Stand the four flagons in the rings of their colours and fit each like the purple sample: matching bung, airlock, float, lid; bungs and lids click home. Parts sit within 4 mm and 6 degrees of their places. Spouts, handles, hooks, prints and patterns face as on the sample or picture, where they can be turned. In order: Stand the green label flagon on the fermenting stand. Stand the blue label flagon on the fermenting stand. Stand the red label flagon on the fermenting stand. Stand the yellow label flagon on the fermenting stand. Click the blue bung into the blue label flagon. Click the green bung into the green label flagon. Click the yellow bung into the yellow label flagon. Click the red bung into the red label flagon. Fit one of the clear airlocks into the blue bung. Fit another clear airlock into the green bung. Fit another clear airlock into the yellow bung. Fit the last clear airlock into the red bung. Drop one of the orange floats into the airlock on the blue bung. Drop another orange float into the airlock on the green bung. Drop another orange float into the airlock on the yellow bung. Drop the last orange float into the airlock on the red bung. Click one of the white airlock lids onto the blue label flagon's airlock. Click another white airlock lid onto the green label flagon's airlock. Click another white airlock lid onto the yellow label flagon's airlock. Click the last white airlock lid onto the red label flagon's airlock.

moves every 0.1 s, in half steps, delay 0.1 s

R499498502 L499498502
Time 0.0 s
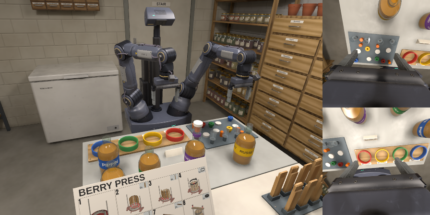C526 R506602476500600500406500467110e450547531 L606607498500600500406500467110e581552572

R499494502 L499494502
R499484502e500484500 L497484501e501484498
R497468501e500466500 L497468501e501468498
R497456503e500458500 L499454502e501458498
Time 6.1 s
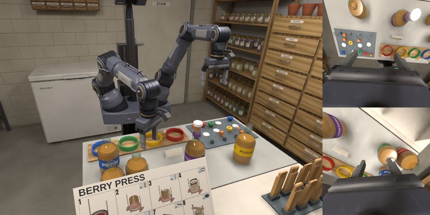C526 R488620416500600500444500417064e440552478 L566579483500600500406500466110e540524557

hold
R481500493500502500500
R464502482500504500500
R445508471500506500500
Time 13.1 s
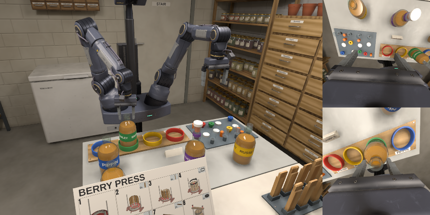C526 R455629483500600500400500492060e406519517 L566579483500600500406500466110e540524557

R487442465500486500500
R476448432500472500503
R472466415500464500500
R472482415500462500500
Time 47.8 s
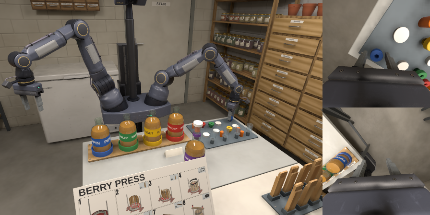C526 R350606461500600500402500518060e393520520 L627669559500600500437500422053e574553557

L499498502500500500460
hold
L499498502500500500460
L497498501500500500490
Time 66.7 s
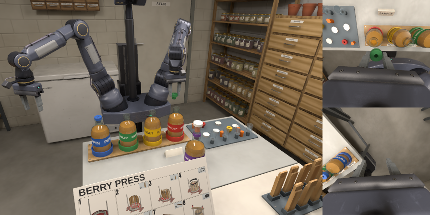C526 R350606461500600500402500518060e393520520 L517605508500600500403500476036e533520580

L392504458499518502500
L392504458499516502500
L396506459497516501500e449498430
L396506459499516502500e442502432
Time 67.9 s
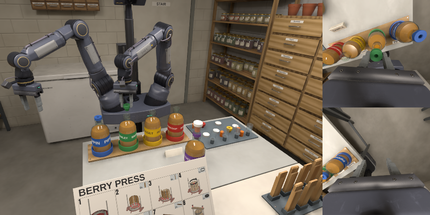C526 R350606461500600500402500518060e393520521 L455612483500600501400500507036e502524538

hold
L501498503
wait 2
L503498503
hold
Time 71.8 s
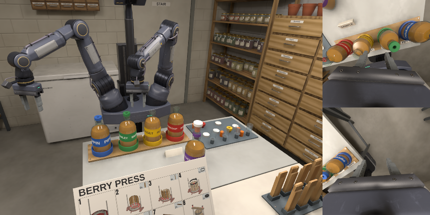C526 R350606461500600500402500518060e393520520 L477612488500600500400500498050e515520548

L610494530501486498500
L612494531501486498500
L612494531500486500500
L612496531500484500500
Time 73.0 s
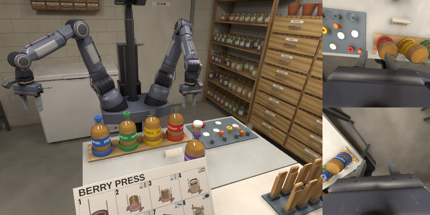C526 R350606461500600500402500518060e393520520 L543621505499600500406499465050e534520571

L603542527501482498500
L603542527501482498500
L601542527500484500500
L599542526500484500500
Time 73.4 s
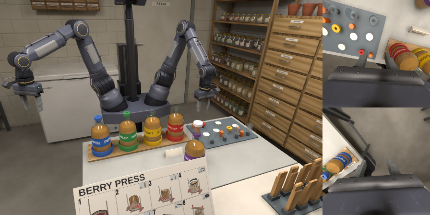C526 R350606461500600500402500518060e393520520 L565630510500600500412500453050e537522566

L603542527499484497500
L602542529499484497500
L600542529500486500500
L603544527500486500500
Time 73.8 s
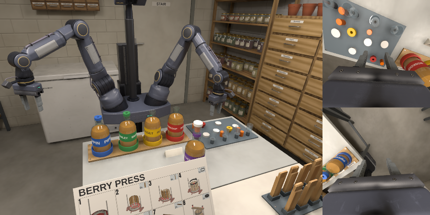C526 R350606461500600500402500518060e393520520 L590641517499600500419500442050e547529555

L597542525498486499500
L595548527499488497500
L583552522501490498500
L556552515500492500500
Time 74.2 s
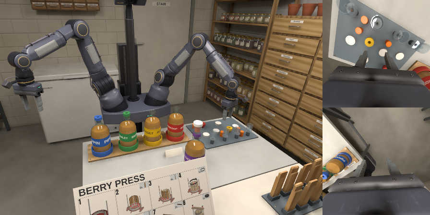C526 R350606461500600500402500518060e393520520 L608650522500600500424500435050e556536550

L525546507
L505526504499498497500
hold
hold
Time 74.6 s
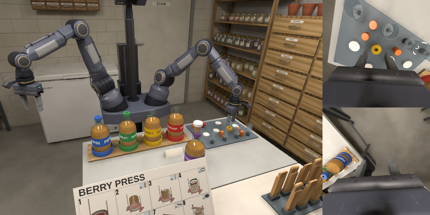C526 R350606461500600500402500518060e393520520 L613658523500600500426500433050e563544547

hold
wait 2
L498498499
hold
hold
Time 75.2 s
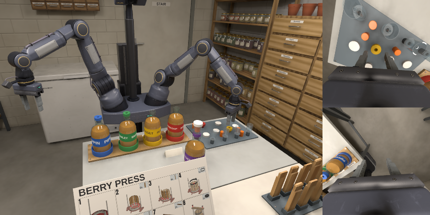C526 R350606461500600500402500518060e393520520 L613658523500600500426500433050e563544547

hold
L499514502
L499530502
L499540502
L499540502
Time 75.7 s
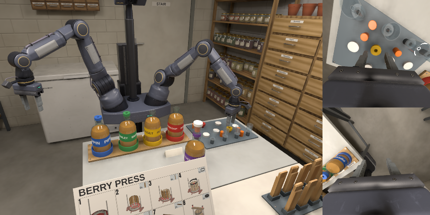C526 R350606461500600500402500518060e393520520 L613661523500600500426500433050e564545546

L499534502
L500524500
hold
L499502502
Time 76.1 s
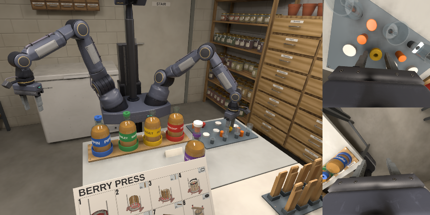C526 R350606461500600500402500518060e393520520 L613668523500600500426500433050e567550544

hold
L499498502500500500460
L499498502500500500460
L499498502500500500460
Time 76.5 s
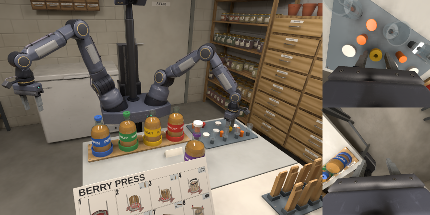C526 R350606461500600500402500518060e393520520 L613669523500600500426500433050e567550544

L499500502500500500460
L500500500500500500490
L500498500500500500490
L499498502500500500490
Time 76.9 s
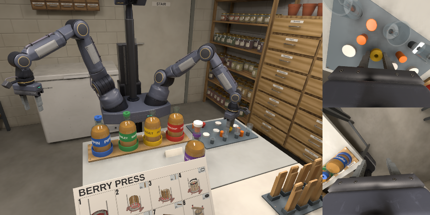C526 R350606461500600500402500518060e393520520 L613669523500600500426500433037e567550544

hold
L499500502
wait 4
L496476500
L486452497500502500500
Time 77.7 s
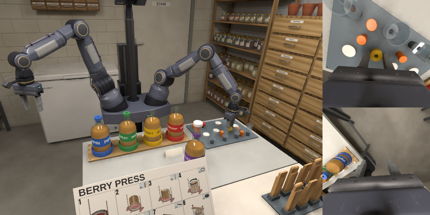C526 R350606461500600500402500518060e393520520 L613668523500600500426500433037e567550544

L462434492500506500500
L438426488500510500500e443438515
L423428484500512500500
L417434482500512500500
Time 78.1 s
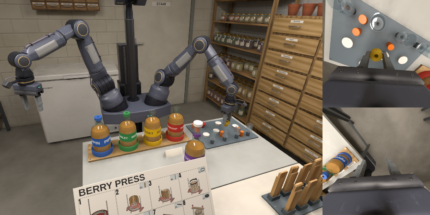C526 R350606461500600500402500518060e393520521 L604654521500600500422500437037e559540547

L413436483499514502500
L413438483501514503500
L413438483502514501500
L411438482500514500500
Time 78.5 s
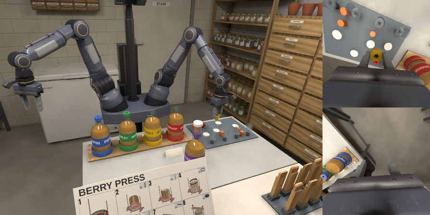C526 R350606461500600500402500518060e393520520 L585641516500600500416500445037e546528554

L413438481499516502500
L411436480499516502500
L414438483500516500500
L414440483500516500500
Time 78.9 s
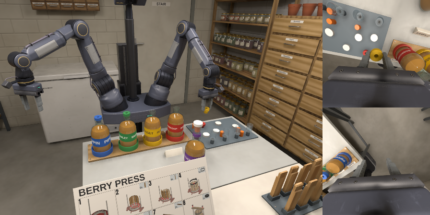C526 R350606461500600500402500518060e393520520 L566627512500600500411500455037e537522566

L411442482499516502500
L407446480501516503500
L405452480502516501500
L403460479500516500500
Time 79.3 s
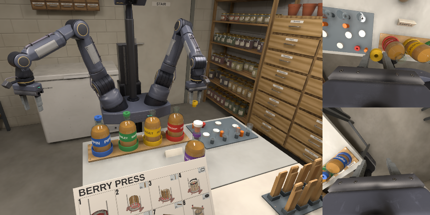C526 R350606461500600500402500518060e393520520 L547615508500600500406500466037e534520575

L399466480499516502500
L397474479499514502500
L396482476499514502500
L395488478500514500500
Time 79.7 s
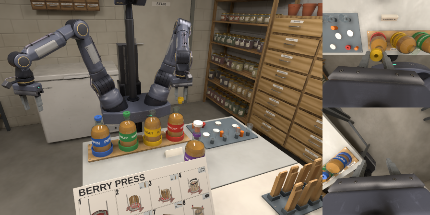C526 R350606461500600500402500518060e393520520 L525609503500600500403500477037e533520575

L397494479500514500500
L397500479499514502500
L399508478499512502500
L407512480499510502500
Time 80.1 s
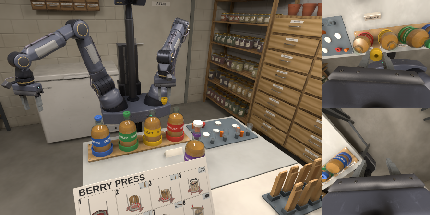C526 R350606461500600500402500518060e393520520 L502608497500600500401501487037e528519566

L432520488499508502500
L456524492499506502500
L482516497
hold
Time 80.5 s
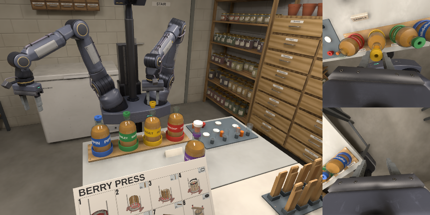C526 R350606461500600500402500518060e393520520 L489613494500600500400500493037e523519557

hold
hold
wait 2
L503498503
hold
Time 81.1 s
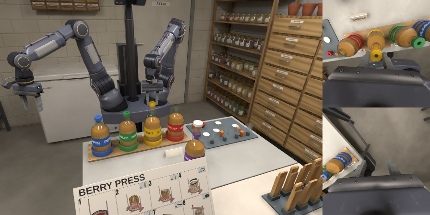C526 R350606461500600500402500518060e393520520 L489613494500600500400500493037e522519556

L503500503
hold
hold
hold
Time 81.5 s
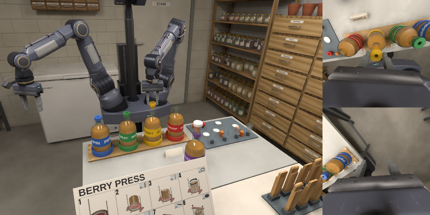C526 R350606461500600500402500518060e393520520 L489613494500600500400500493037e522519556

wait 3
L499514502
L499530502
L501534503
L501526503
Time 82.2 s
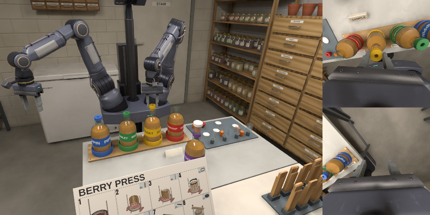C526 R350606461500600500402500518060e393520520 L489617494500600500400500493037e522520554

L501524503
L501524503e487500489
L501524503
L501522503
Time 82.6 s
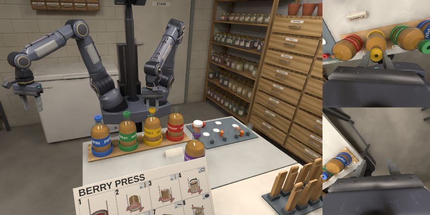C526 R350606461500600500402500518060e393520520 L489622494500600500400500493037e520520552

L501522503
hold
hold
L501512503
L501502503501500498513
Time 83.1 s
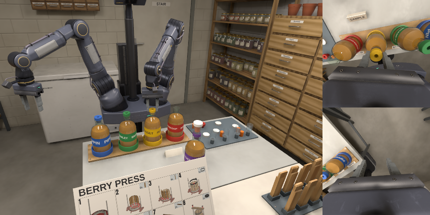C526 R350606461500600500402500518060e393520520 L489622494500600500400500493037e520520551

L501500503
L501500503500500500500
hold
hold
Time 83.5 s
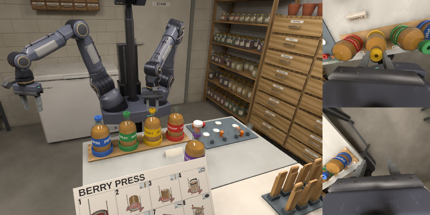C526 R350606461500600500402500518060e393520520 L489622494500600500400500493037e520520552

hold
hold
hold
hold
hold
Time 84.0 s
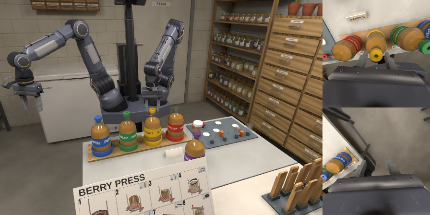C526 R350606461500600500402500518060e393520520 L489622494500600500400500493050e520520551

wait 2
L505474504
L514454509500498500500
L542454524500492500500
L575468540500488500500
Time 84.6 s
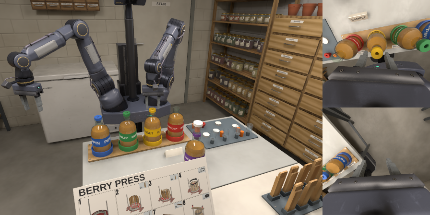C526 R350606461500600500402500518060e393520520 L490618495500600500400500492050e521519555

L595480550500486500500
L598492551500484500500
L598502551500482500500
L596508551501482498500
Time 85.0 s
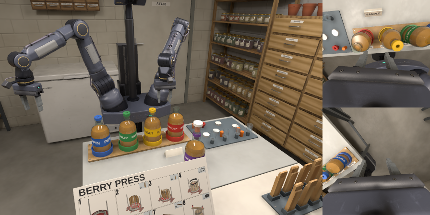C526 R350606461500600500402500518060e393520520 L511613505499600500402499480050e531519574

L598514551501480498500
L595522550500480500500
L595532550500480500500
L591540549501480498500
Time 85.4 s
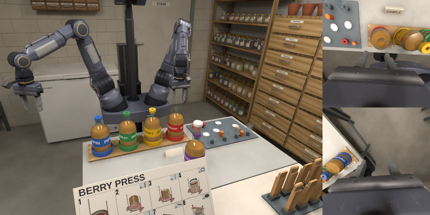C526 R350606461500600500402500518060e393520520 L529616514499600500405499468050e534521583

L586550545501480498500
L584558544501480498500
L580564543501480498500
L575568539500480500500
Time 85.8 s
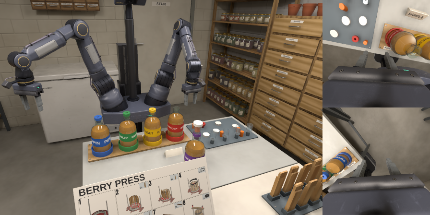C526 R350606461500600500402500518060e393520520 L548627524500600500411500454050e534521585

L572570537498482499500
L573574538499482497500
L567574533501484498500
L557574530501488498500
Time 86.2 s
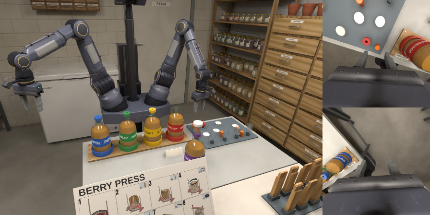C526 R350606461500600500402500518060e393520520 L564642532500600500419500442050e537521571

L535564520500492500500
L515550510498494499500
L505528504
L499508502
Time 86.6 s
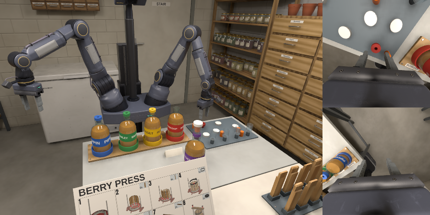C526 R350606461500600500402500518060e393520520 L572656536500600500423500436050e546527558

hold
hold
hold
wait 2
L498498499
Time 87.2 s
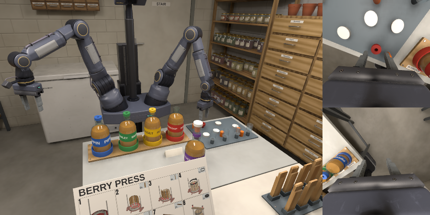C526 R350606461500600500402500518060e393520520 L572658536500600500423500436050e547528557

hold
hold
hold
L499514502
L499530502
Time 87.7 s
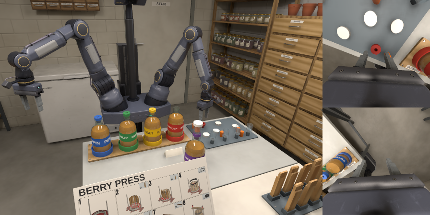C526 R350606461500600500402500518060e393520520 L572657536500600500423500436050e547528557

L499540502
L499542502
L499536502
L499524502
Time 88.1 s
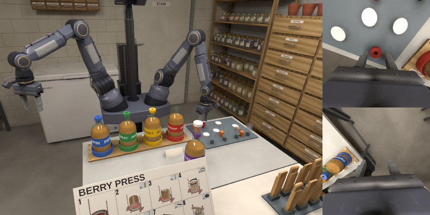C526 R350606461500600500402500518060e393520520 L572666536500600500423500436050e553534550

L499512502
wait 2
L499498502500500500460
L499498502500500500460
L499498502500500500460
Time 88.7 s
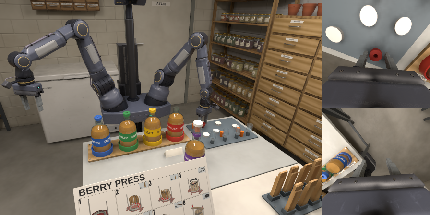C526 R350606461500600500402500518060e393520520 L572669536500600500423500436050e554535549

hold
L500500500500500500462
hold
hold
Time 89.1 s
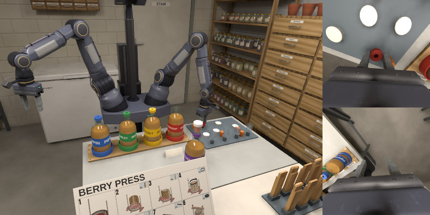C526 R350606461500600500402500518060e393520520 L572669536500600500423500436037e554535549

L501500503
hold
hold
hold
hold
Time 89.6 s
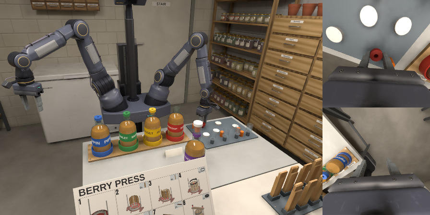C526 R350606461500600500402500518060e393520520 L572669536500600500423500436037e554535550

hold
L497476501500502500500
L492452497
L477430487500506500500
L460420477500510500500
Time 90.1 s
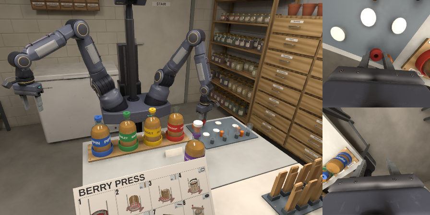C526 R350606461500600500402500518060e393520520 L571662535500600500422500437037e551531552

L449416470500512500500
L443416468500514500500
L442418468502514501500
L440418465502514501500
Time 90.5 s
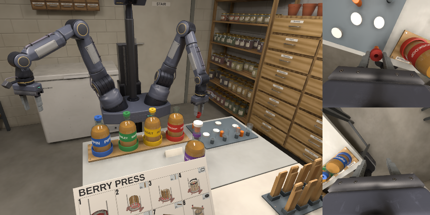C526 R350606461500600500402500518060e393520520 L558642528500600500416500446037e535521570

L442420466500516500500
L440420465499516502500
L440422465499516502500
L439422463500516500500
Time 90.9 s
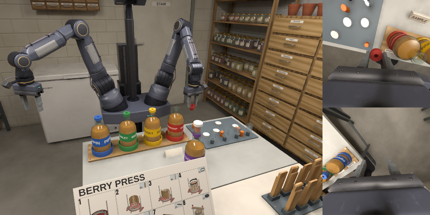C526 R350606461500600500402500518060e393520520 L547626521500600500411500455037e534520581

L437426462500516500500
L434430460499514502500
L430448459499512502500
L430470459500512500500
